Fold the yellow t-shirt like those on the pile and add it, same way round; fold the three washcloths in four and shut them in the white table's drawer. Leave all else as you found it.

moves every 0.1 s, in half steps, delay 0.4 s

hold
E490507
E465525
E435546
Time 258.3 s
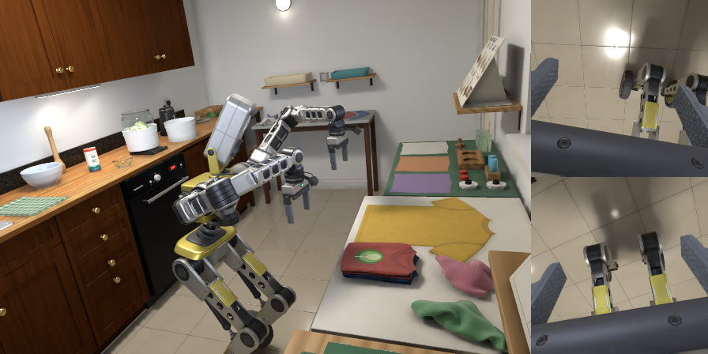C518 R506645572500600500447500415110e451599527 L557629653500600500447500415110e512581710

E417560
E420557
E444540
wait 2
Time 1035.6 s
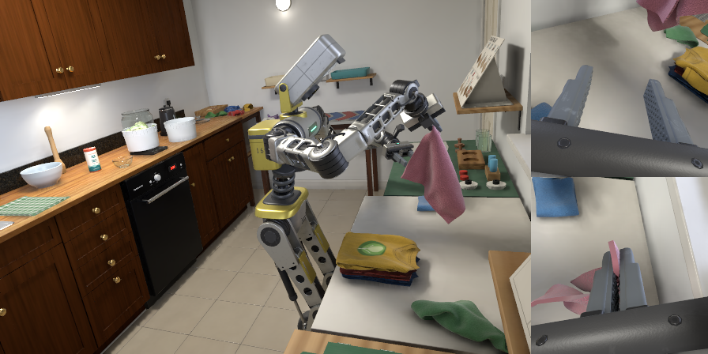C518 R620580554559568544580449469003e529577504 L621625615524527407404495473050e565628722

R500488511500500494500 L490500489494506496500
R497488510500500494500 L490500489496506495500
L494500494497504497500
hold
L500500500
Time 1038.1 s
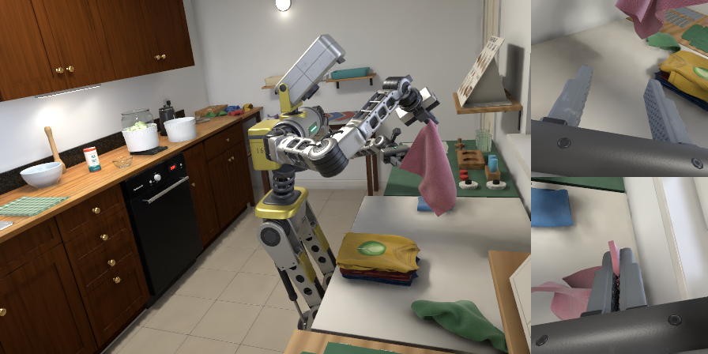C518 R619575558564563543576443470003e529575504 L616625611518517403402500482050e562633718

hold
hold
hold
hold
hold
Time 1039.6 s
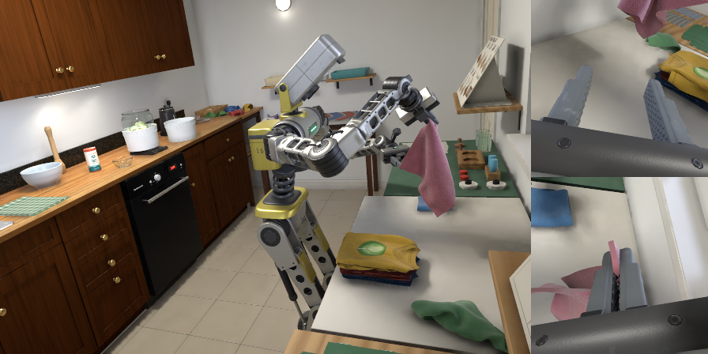C518 R619575558564563543576443470003e529575504 L616625611518517403402500482050e562633718

hold
hold
hold
hold
hold
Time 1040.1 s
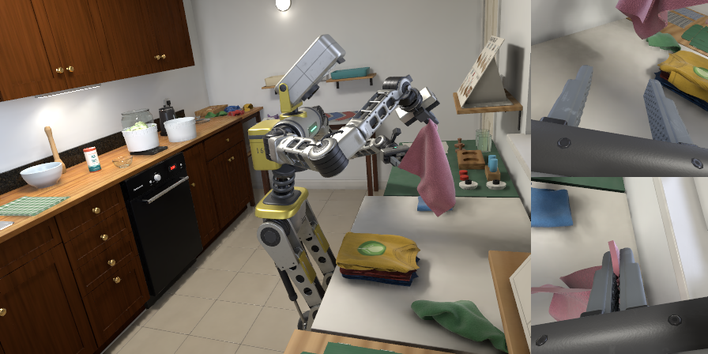C518 R619575558564563543576443470003e529575504 L616625611518517403402500482050e562633718

hold
hold
Le518472521
Le535444538
L500500500e538436540
Le534440530
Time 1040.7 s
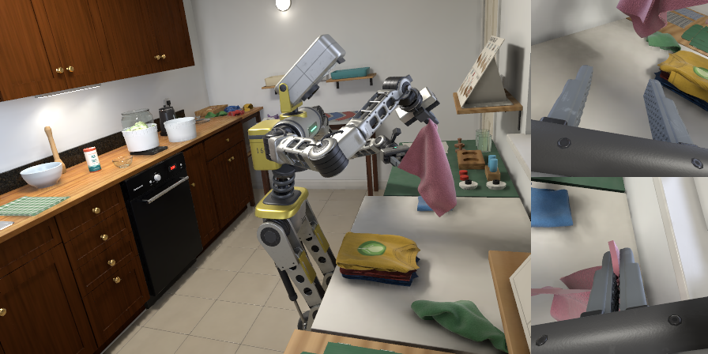C518 R619575558564563543576443470003e529575504 L616625611518517403402500482050e562633718

Le532446523
Le528450518
Le524456513
Le520462510
Le517468507
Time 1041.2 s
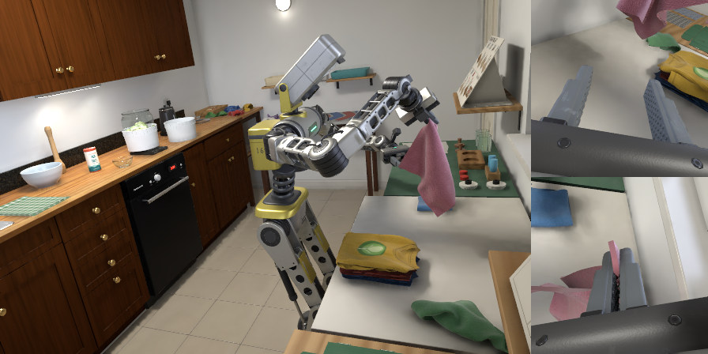C518 R619575558564563543576443470003e529575504 L616625610518517403402500482050e570620726

L500500500e517470505
Le514474503
Le511478502
hold
Le509482501
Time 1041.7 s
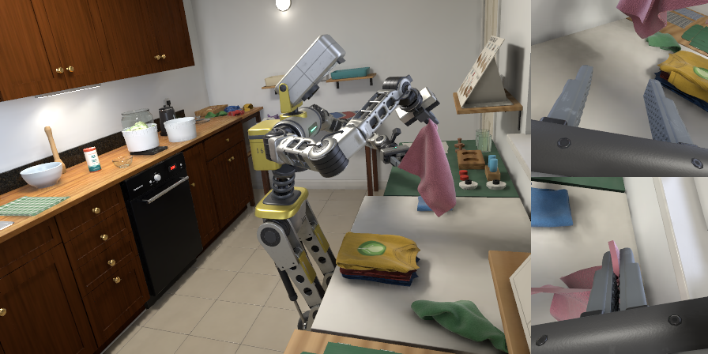C518 R619575558564563543576443470003e529576504 L616625610518517403402500482050e576609729

R502500499 L497500497502498499500
R504500499499502498500 L494496494501494497500
R503500497499504498500 L490494489501494497500
R503500497500506500500 L486494486501492497500
R504500494500508500500 L486490484501490496500
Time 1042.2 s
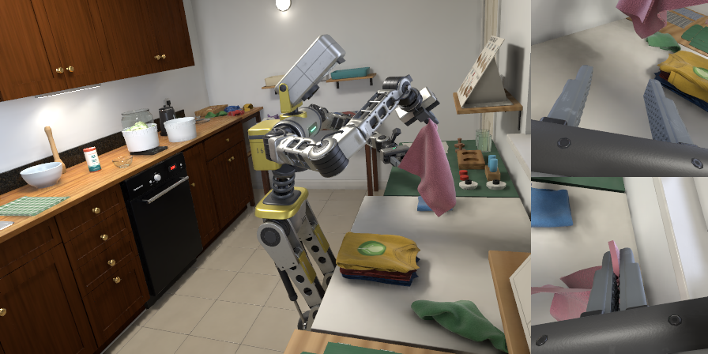C518 R619575558564563543576443470003e529576504 L616625610518517403402500482050e579603730

R507500495500508500500 L484490485501490496500
R507498495499508498500 L483490483501488496500
R506498494499508498500 L482490479502486495500
R505500492500510500500 L481490477502486495500
R506500494500512500500 L478488474502484495500e533498467
